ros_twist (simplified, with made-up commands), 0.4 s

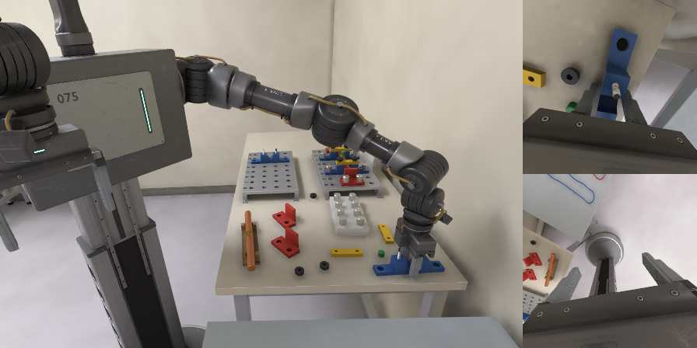R 352 -160 389, 0 0 -100, 0 -100 0, 110. L 605 494 16, 0 -1 -100, 74 -67 0, 44. Camera 803 -197 611, -67 61 -43, 69 72 -6

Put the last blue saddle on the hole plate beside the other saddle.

right_twist: {linear: {x: 0.000, y: 0.000, z: 0.000}, angular: {x: 0.00, y: 0.00, z: 0.00}}
right_gripper: {position: 0.110}
left_twist: {linear: {x: 0.000, y: 0.001, z: -0.002}, angular: {x: 0.02, y: 0.01, z: 0.00}}
left_gripper: {position: 0.004}
